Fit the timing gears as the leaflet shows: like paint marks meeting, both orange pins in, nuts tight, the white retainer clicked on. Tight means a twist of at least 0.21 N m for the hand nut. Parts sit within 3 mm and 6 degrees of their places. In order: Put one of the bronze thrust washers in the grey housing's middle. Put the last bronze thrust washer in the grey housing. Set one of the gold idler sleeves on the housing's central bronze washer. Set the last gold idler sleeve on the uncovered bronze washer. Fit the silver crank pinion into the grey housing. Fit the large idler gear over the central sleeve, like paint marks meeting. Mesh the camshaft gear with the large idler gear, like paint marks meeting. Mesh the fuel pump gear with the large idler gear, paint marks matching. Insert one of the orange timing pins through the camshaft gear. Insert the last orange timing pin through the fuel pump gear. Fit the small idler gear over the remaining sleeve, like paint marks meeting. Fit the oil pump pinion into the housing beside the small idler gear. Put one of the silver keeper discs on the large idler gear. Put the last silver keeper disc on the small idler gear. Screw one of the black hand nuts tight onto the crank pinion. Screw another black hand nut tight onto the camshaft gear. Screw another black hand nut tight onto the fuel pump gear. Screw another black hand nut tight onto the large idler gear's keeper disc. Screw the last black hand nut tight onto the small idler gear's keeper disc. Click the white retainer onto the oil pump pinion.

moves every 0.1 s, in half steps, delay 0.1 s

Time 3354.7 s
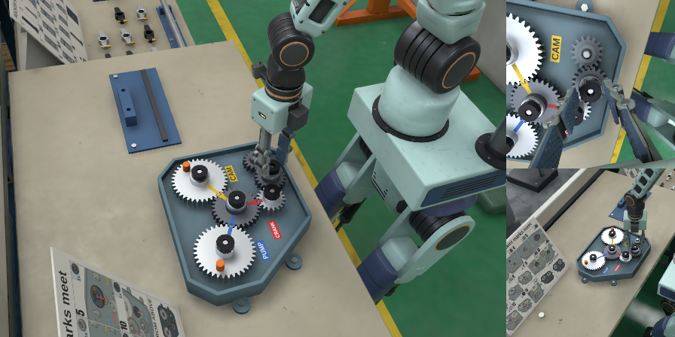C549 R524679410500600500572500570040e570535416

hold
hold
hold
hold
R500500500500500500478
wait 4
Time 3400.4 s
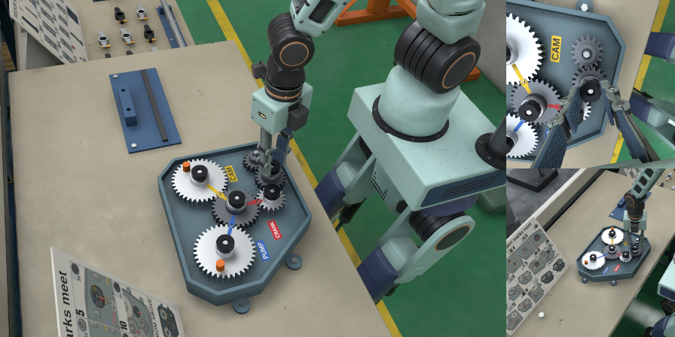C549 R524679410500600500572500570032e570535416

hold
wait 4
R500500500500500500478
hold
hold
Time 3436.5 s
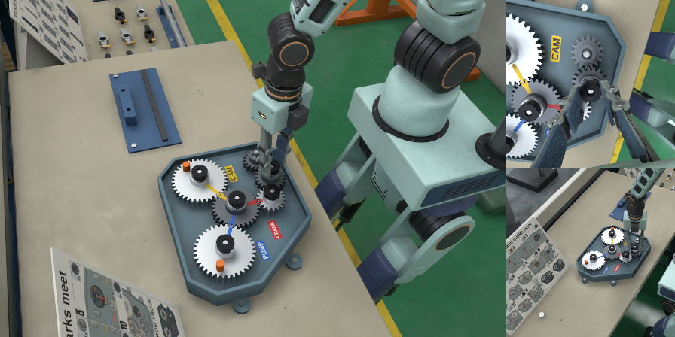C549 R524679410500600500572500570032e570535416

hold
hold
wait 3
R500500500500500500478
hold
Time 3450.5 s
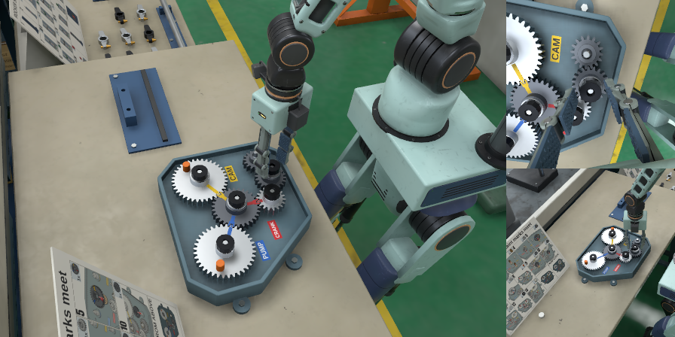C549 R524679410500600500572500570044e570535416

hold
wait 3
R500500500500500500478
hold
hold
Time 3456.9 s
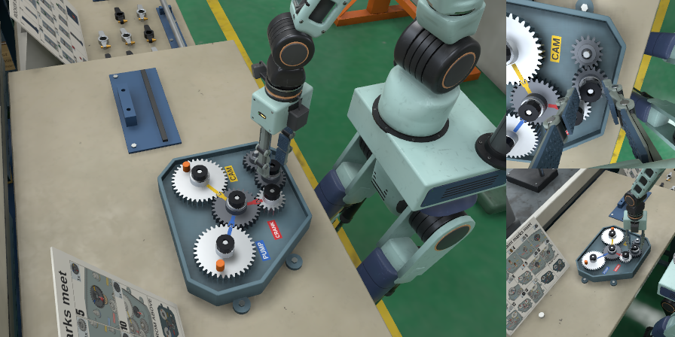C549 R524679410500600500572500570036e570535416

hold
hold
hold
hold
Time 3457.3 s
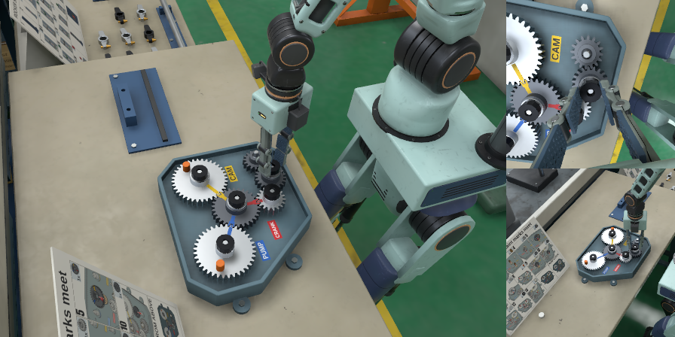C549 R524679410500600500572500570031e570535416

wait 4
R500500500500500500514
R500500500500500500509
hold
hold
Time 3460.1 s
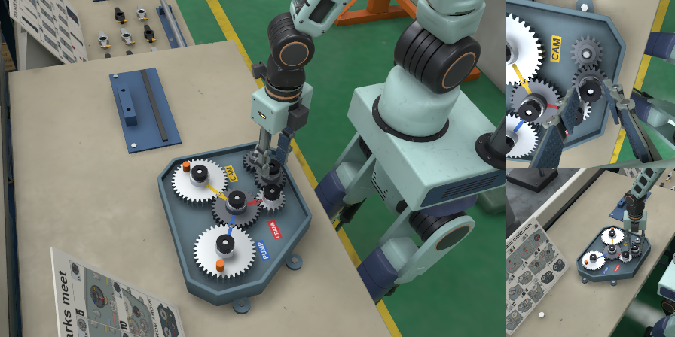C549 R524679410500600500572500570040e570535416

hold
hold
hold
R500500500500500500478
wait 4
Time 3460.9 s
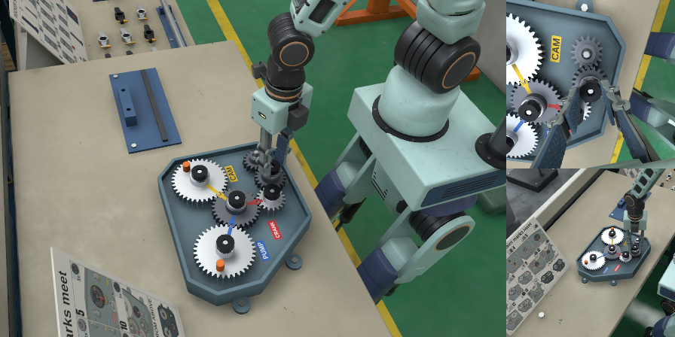C549 R524679410500600500572500570032e570535416

hold
hold
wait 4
R500500500500500500514
R500500500500500500509
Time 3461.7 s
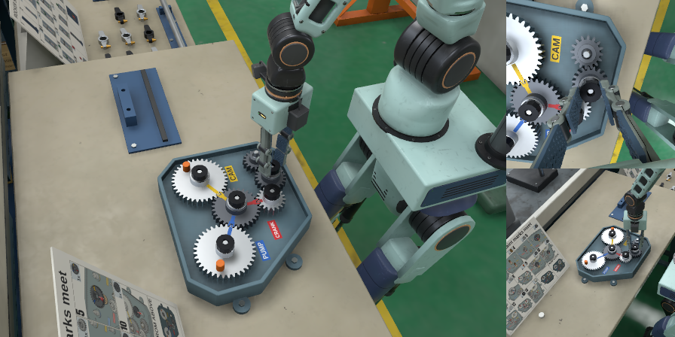C549 R524679410500600500572500570031e570535416

hold
hold
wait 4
R500500500500500500478
hold
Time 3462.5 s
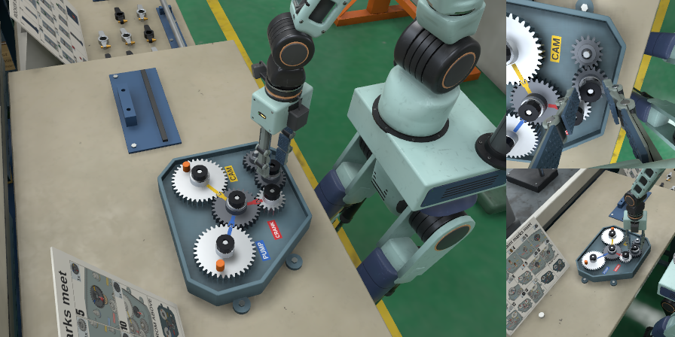C549 R524679410500600500572500570040e570535416

hold
hold
hold
hold
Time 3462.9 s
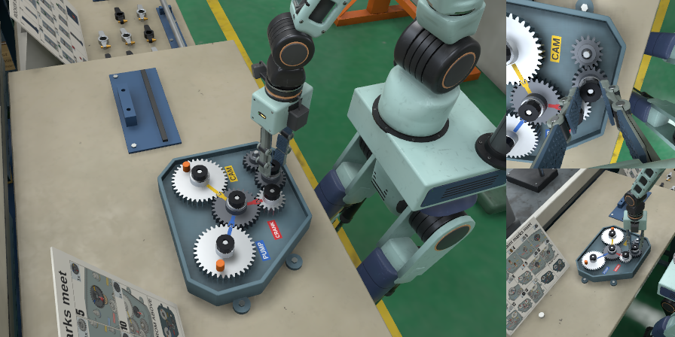C549 R524679410500600500572500570032e570535416

hold
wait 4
R500500500500500500515
R500500500500500500509
hold
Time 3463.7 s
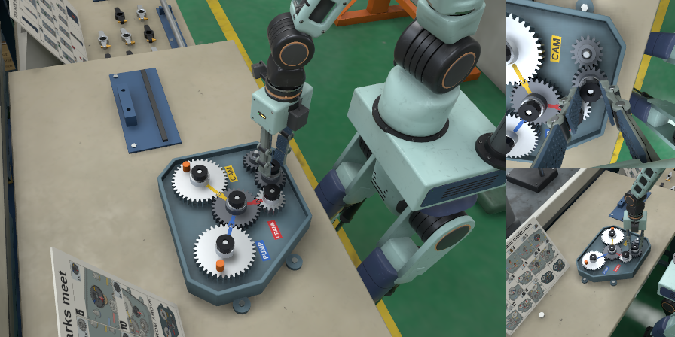C549 R524679410500600500572500570035e570535416

hold
hold
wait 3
R500500500500500500478
hold
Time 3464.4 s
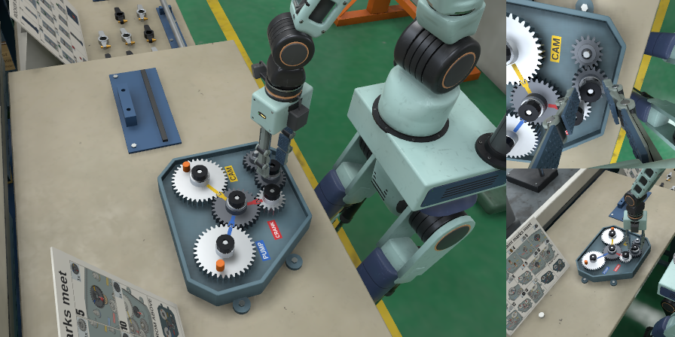C549 R524679410500600500572500570040e570535416

hold
hold
hold
hold
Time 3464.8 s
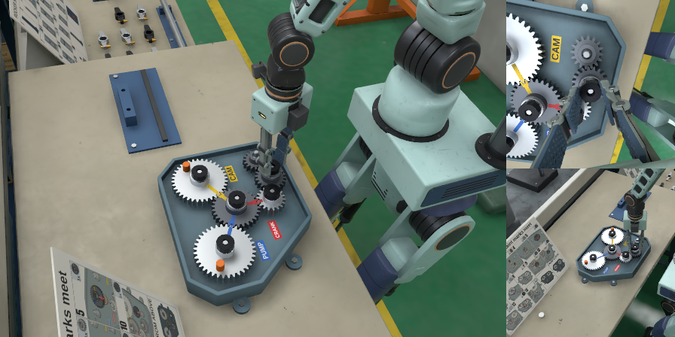C549 R524679410500600500572500570032e570535416

hold
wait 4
R500500500500500500514
R500500500500500500509
hold
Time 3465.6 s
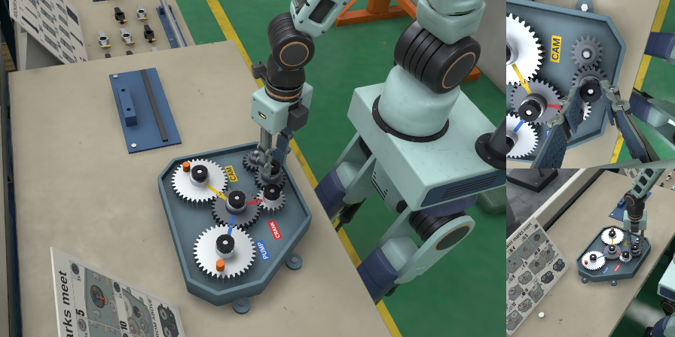C549 R524679410500600500572500570033e570535416

hold
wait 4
R500500500500500500478
hold
hold
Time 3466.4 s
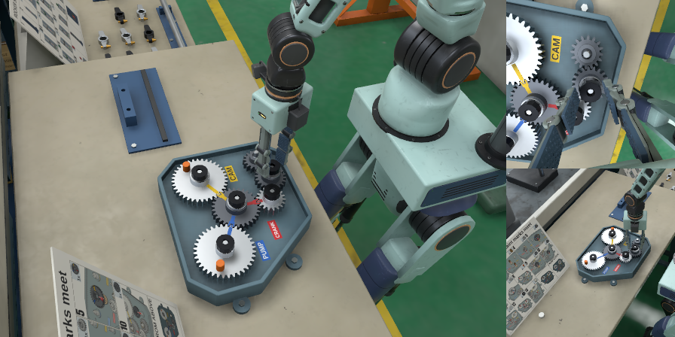C549 R524679410500600500572500570037e570535416

hold
hold
hold
hold
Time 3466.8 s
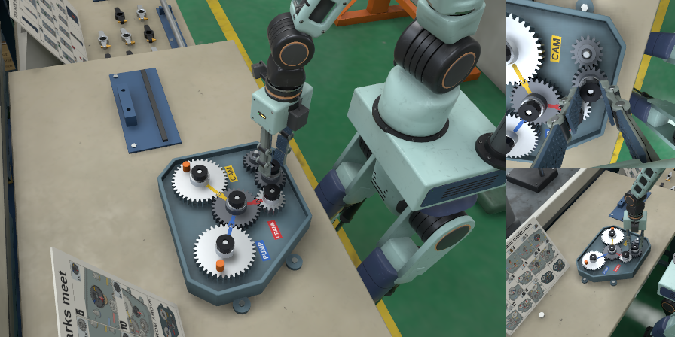C549 R524679410500600500572500570031e570535416

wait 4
R500500500500500500514
R500500500500500500509
hold
hold
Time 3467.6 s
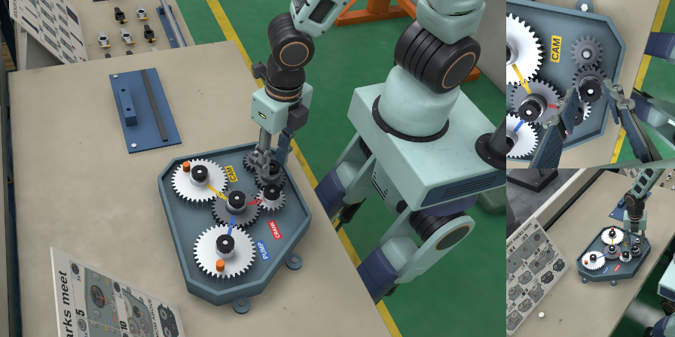C549 R524679410500600500572500570040e570535416

hold
hold
hold
hold
R500500500500500500478
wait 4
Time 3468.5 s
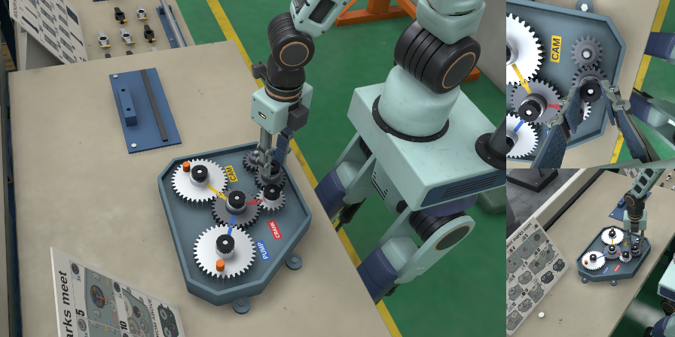C549 R524679410500600500572500570032e570535416

hold
hold
hold
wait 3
R500500500500500500514
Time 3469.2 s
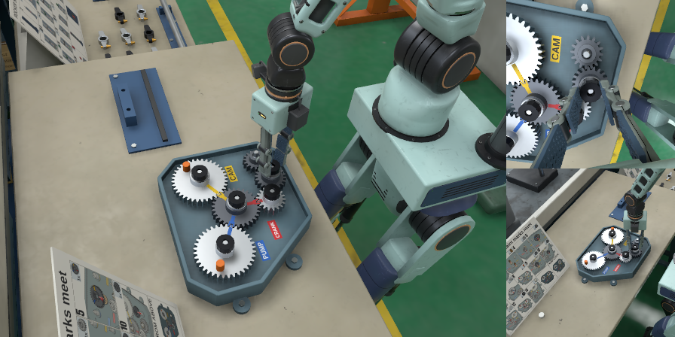C549 R524679410500600500572500570031e570535416

R500500500500500500509
hold
hold
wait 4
R500500500500500500478
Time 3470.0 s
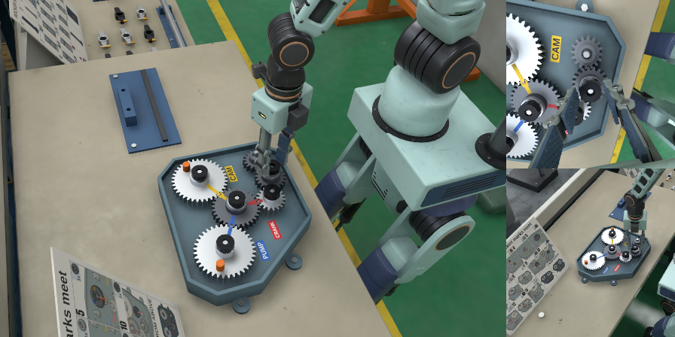C549 R524679410500600500572500570040e570535416

hold
hold
hold
hold
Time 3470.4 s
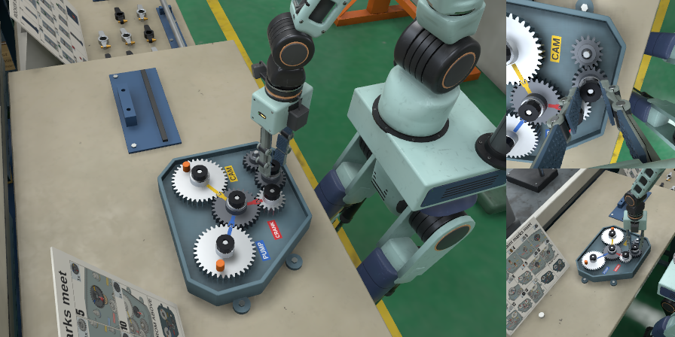C549 R524679410500600500572500570032e570535416

hold
hold
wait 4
R500500500500500500515
R500500500500500500509
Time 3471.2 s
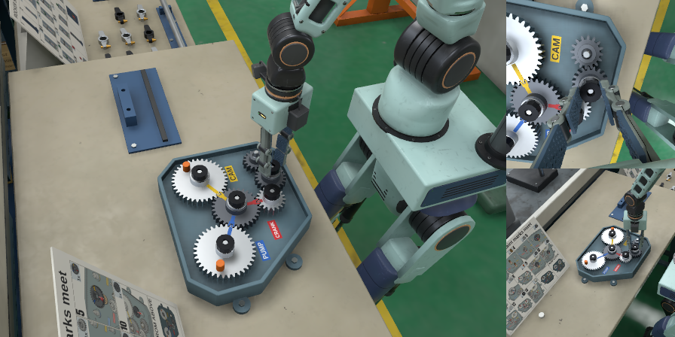C549 R524679410500600500572500570031e570535416

hold
hold
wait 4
R500500500500500500478
hold
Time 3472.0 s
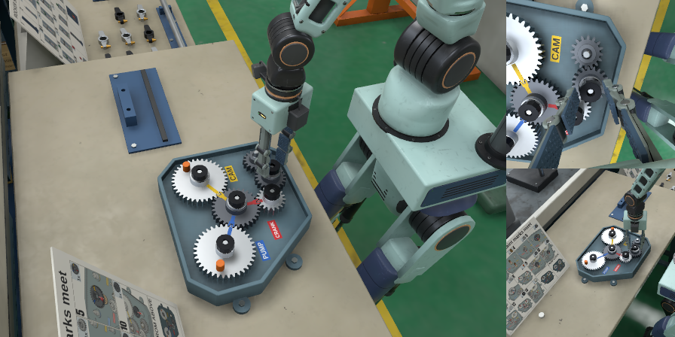C549 R524679410500600500572500570040e570535416

hold
hold
hold
hold
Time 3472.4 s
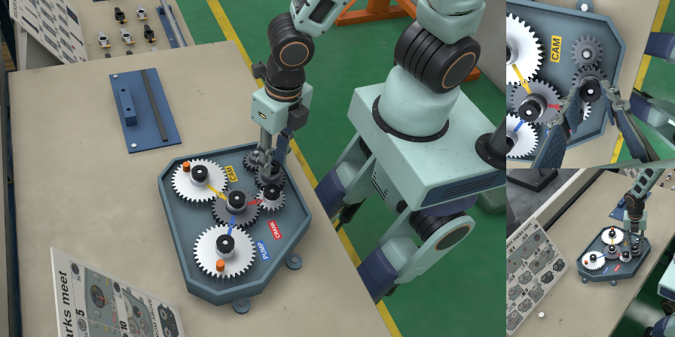C549 R524679410500600500572500570032e570535416

hold
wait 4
R500500500500500500515
R500500500500500500509
hold
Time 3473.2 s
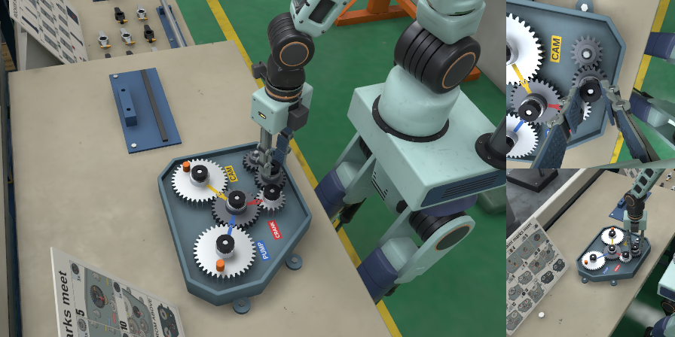C549 R524679410500600500572500570035e570535416

hold
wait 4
R500500500500500500478
hold
hold
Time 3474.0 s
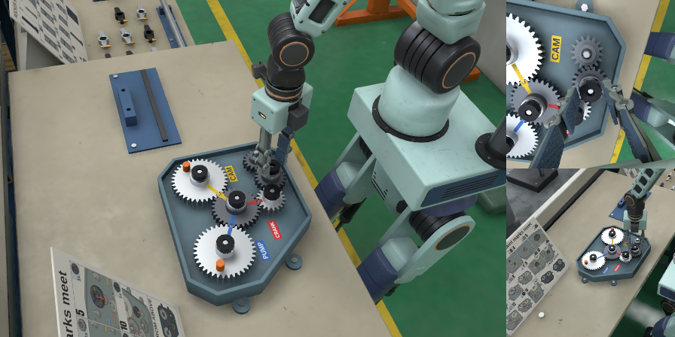C549 R524679410500600500572500570034e570535416

hold
hold
hold
hold
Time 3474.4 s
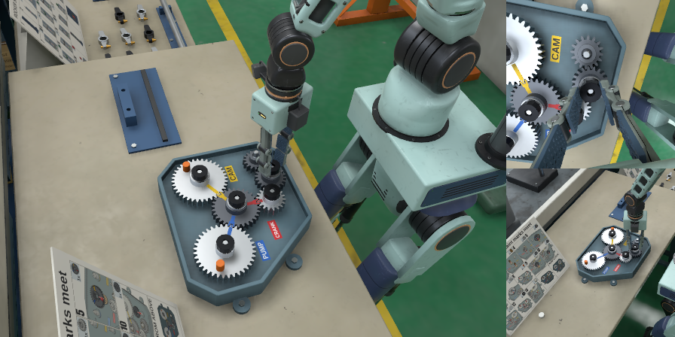C549 R524679410500600500572500570031e570535416

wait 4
R500500500500500500514
R500500500500500500509
hold
hold
hold
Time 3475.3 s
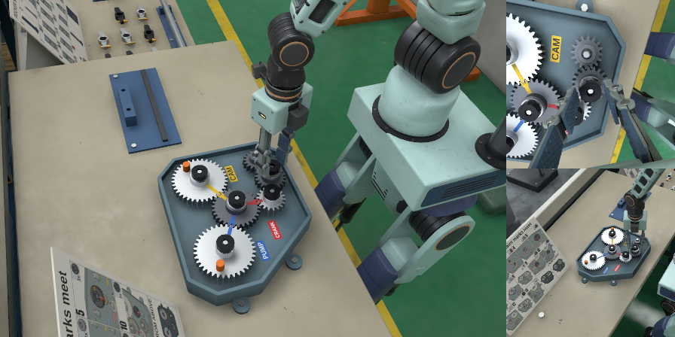C549 R524679410500600500572500570040e570535416

hold
hold
hold
R500500500500500500478
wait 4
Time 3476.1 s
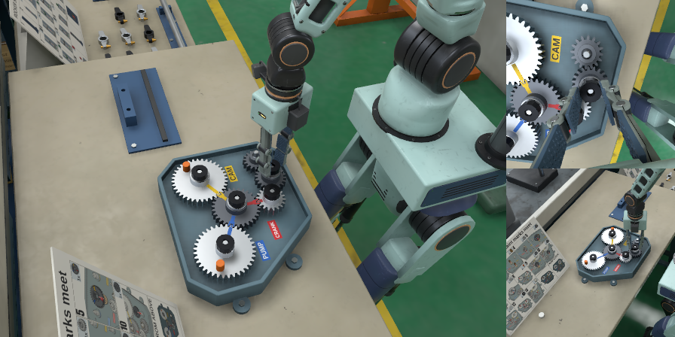C549 R524679410500600500572500570032e570535416

hold
hold
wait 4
R500500500500500500514
R500500500500500500509
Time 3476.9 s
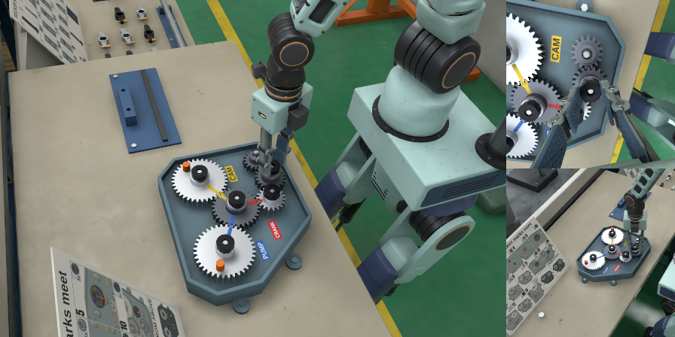C549 R524679410500600500572500570031e570535416

hold
hold
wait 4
R500500500500500500478
hold
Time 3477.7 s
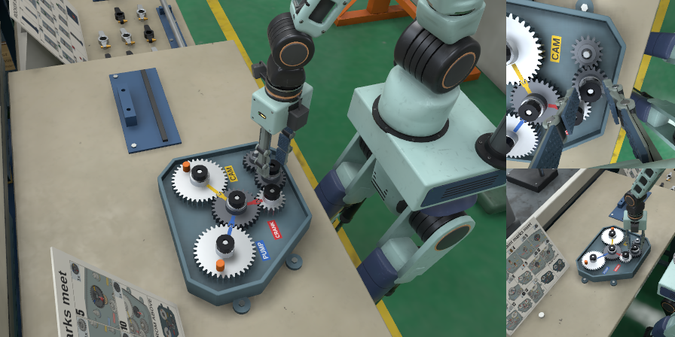C549 R524679410500600500572500570040e570535416

hold
hold
hold
hold
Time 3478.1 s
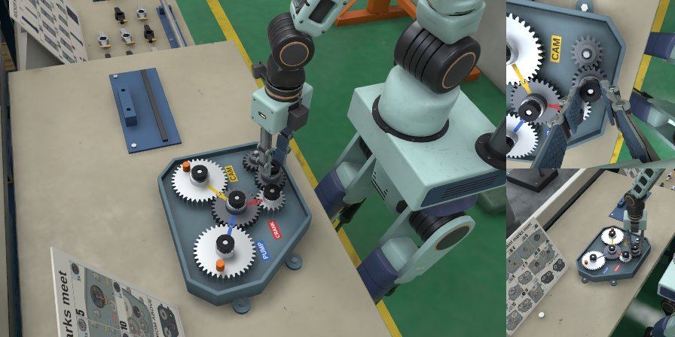C549 R524679410500600500572500570032e570535416

hold
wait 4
R500500500500500500514
R500500500500500500509
hold
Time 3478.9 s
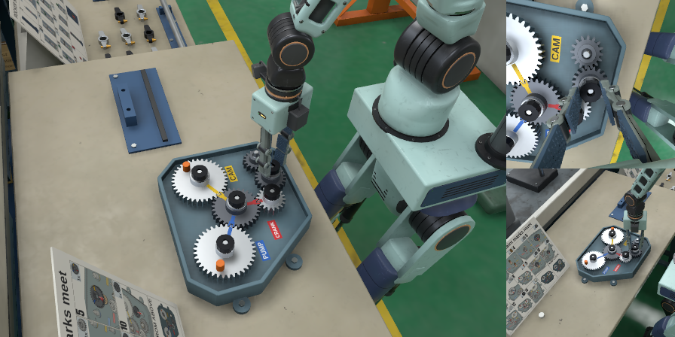C549 R524679410500600500572500570036e570535416

hold
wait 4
R500500500500500500478
hold
hold
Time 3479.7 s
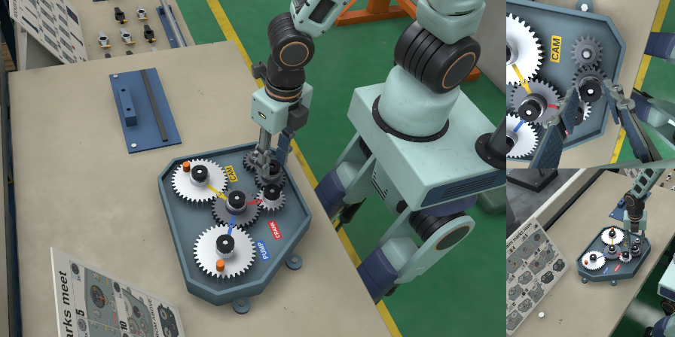C549 R524679410500600500572500570039e570535416

hold
hold
hold
hold
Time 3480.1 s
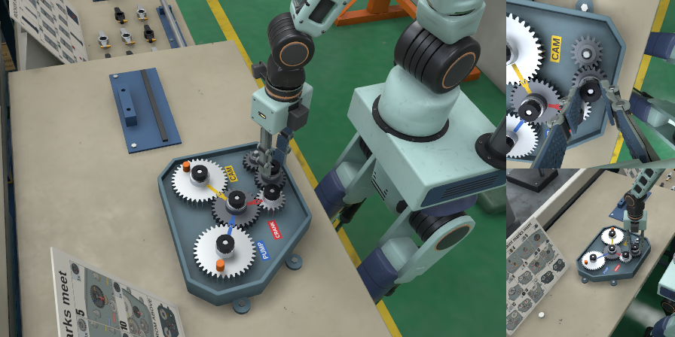C549 R524679410500600500572500570031e570535416

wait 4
R500500500500500500514
R500500500500500500509
hold
hold
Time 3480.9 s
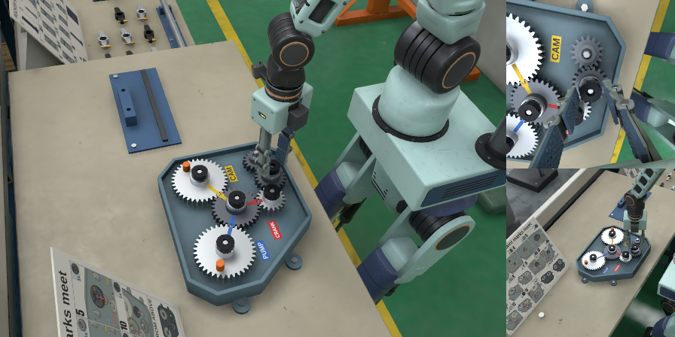C549 R524679410500600500572500570041e570535416

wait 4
R500500500500500500478
hold
hold
hold
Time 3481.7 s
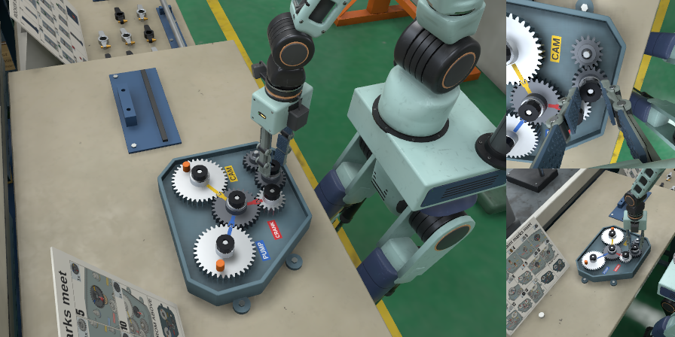C549 R524679410500600500572500570032e570535416

hold
hold
hold
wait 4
R500500500500500500515
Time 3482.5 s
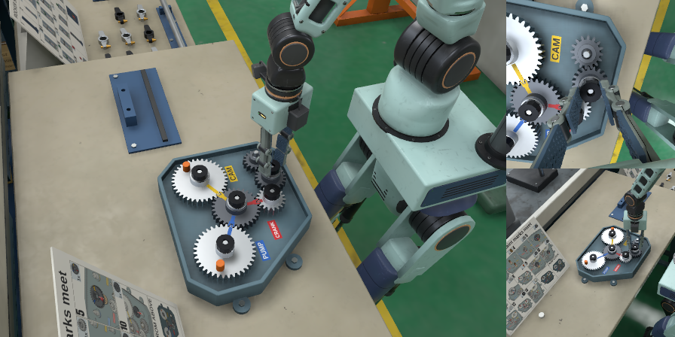C549 R524679410500600500572500570031e570535416

R500500500500500500509
hold
hold
hold
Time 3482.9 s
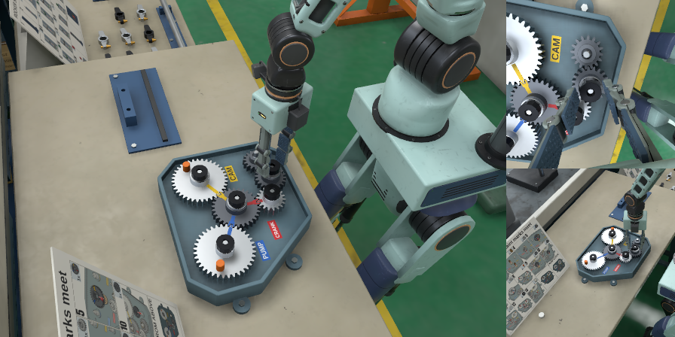C549 R524679410500600500572500570040e570535416

hold
hold
hold
R500500500500500500478
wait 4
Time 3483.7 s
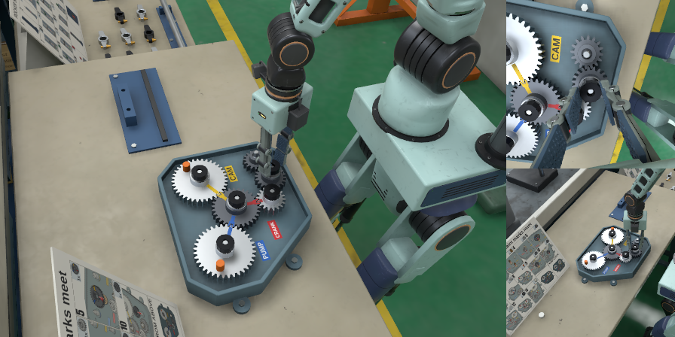C549 R524679410500600500572500570032e570535416

hold
hold
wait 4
R500500500500500500514
R500500500500500500509
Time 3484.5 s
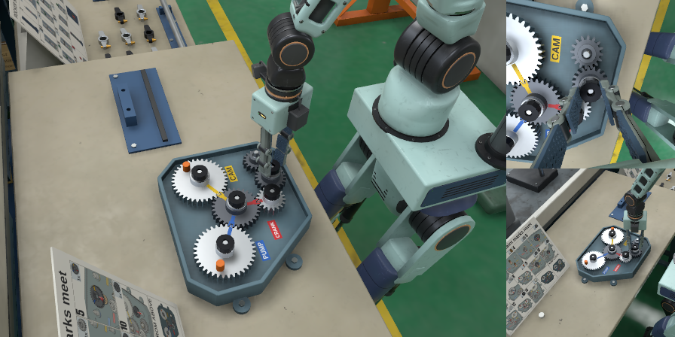C549 R524679410500600500572500570031e570535416

hold
hold
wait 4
R500500500500500500478
hold
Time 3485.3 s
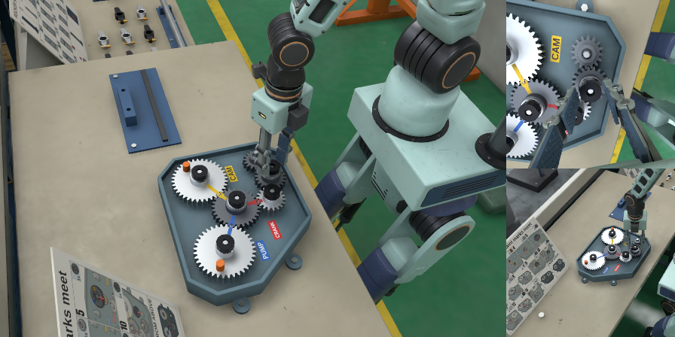C549 R524679410500600500572500570040e570535416

hold
hold
hold
hold
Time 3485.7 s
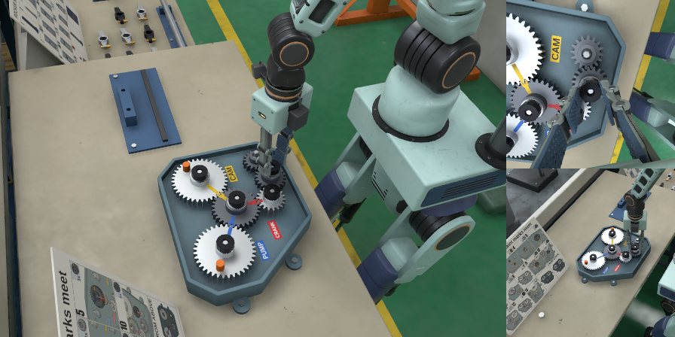C549 R524679410500600500572500570032e570535416

hold
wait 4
R500500500500500500514
R500500500500500500509
hold
